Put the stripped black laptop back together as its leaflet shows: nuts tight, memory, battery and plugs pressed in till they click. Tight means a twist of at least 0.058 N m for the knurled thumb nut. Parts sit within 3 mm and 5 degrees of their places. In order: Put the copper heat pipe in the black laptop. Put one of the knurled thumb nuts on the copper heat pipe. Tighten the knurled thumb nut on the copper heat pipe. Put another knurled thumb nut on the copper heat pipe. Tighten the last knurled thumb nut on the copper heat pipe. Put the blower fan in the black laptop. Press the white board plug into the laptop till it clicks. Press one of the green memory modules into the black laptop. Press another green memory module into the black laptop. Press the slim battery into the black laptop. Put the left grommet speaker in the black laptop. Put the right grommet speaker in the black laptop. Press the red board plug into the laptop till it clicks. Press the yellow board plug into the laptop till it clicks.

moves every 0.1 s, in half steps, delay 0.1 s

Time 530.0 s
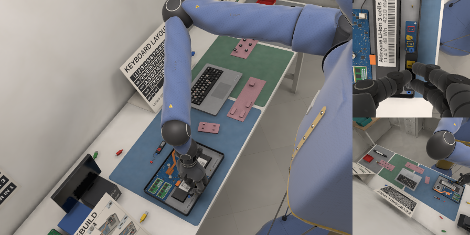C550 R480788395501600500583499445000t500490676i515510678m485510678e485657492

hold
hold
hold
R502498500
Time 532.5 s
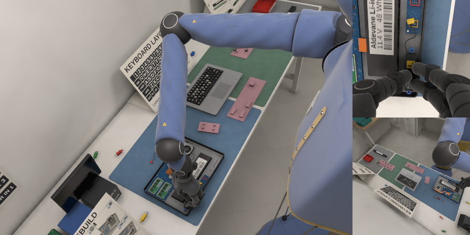C550 R474800387501600500584499445000t500490676i515510678m485510678e481667484

hold
hold
R501498496
hold
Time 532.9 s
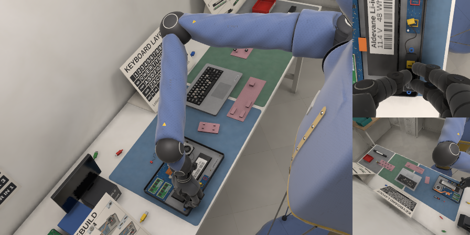C550 R474800387501600500584499445000t500490676i515510678m485510678e481667484

R502504498
R502508498e500502498
R502510498
R502506498
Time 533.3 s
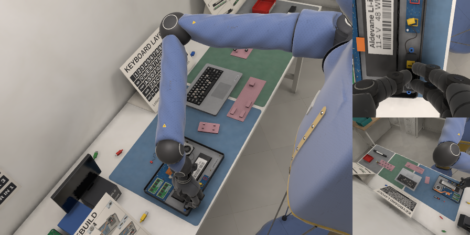C550 R474801387501600500584499445000t500490676i515510678m485510678e481667483

R502502498
hold
hold
hold
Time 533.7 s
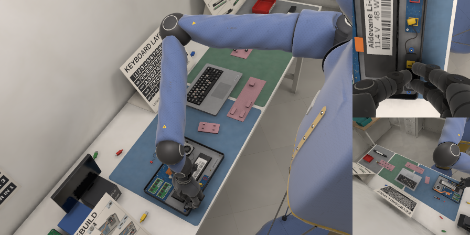C550 R474802387501600500584499445000t500489676i515510678m485510678e481668483

hold
hold
Rt500509496i500493497m500494497
Rt500503498i500497498m500497498
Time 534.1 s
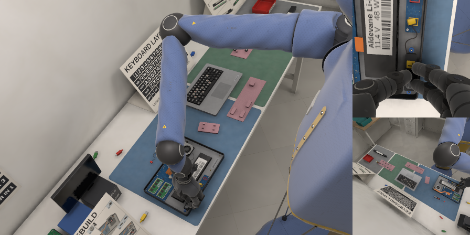C550 R474802387501600500584499445000t500489676i515510678m485510678e481668483

Rt500498500i500502500m500502500
Rt500496500i500503500m500503500
Rt500495501i500504501m500504501
Rt500497501m500502501
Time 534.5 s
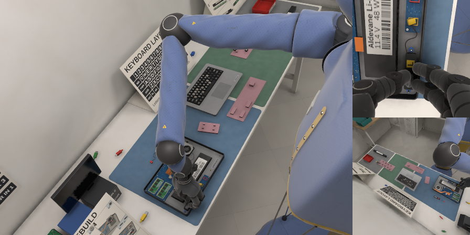C550 R474802387501600500584499445004t500486676i515512678m485512678e481668483

R500496498
R502488498i500502500
R502480498i500501500
R502474498
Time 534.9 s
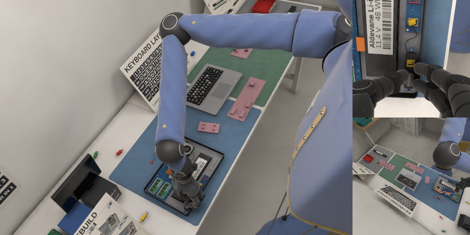C550 R474800387501600500584499445006t500485677i515514678m485513678e481666483

R502478498
hold
hold
R502498498
hold
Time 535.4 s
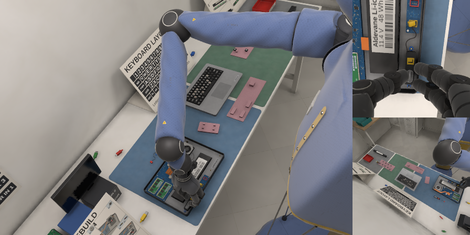C550 R474797387501600500584499445006t500485677i515514678m485513678e481664484

R500490498t500498500i500502500m500502500
R500474500
R493466516
R482470542
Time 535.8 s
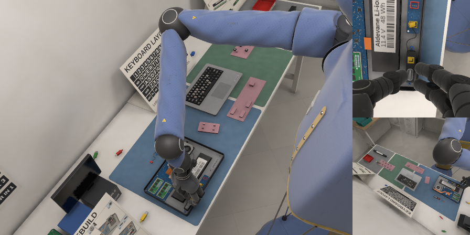C550 R474794388501600500584499445009t500483677i515515678m485515678e481663484

R469478571
R459490594500498500500e540476572
R454496607500496502500
R452498609
